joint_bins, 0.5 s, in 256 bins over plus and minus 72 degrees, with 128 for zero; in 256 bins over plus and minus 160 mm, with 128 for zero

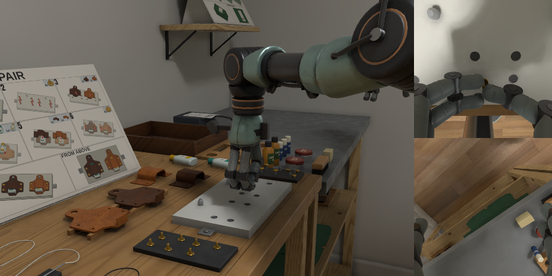R joints 25 0 83 0 -108 -90, 546 -238 179, 0 0 -100, 0 100 0, 126, tips 0 -75 146, 12 74 147, -12 74 147. L joints -2 16 90 -164 88 -59, 408 328 45, 0 -1 -100, 52 -85 1, 0, tips 0 8 129, 12 -7 131, -12 -6 130. Torso joints 917. Base. Camera -246 785 326, 85 -48 -22, -49 -87 0

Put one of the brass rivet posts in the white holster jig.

128 128 127 128 128 128 255 128 128 128 128 128 128 128 128 128 130 129 125 128 127 129 0 128 128 128 128 128 128 128 128 128 128 128 128 128
